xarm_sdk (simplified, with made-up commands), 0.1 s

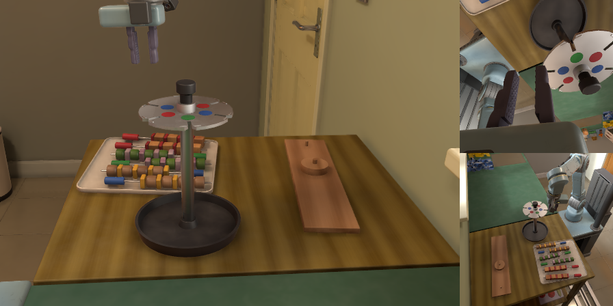R 433 262 298, 5 -8 -100, 97 -23 7, 22. Base. Camera 473 -604 510, 11 90 -42, 99 -11 2
arm.set_servo_cartesian([433.2, 261.6, 298.0, 176.0, 3.7, 76.5])
arm.set_gripper_position(260)
base.move(0.0, 0.0, 0.0)

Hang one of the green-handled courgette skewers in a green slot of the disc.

arm.set_servo_cartesian([416.2, 296.8, 270.9, 175.9, 5.3, 92.5])
base.move(0.0, 0.2, 0.0)
